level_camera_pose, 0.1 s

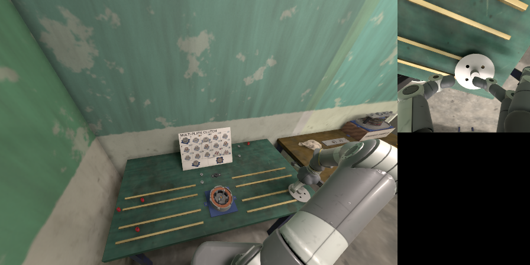R 608 791 441, -1 100 0, 89 1 46, 35, tips 0 -30 158, 30 125 157, 0 28 160, -30 125 156. Base. Camera 864, 0 63 78, 100 0 0
R652698360499600500589501546035t500500500i500500500m500500500r500500500 B500500500

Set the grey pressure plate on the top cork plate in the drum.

R659699361500600500588500548035t500499500
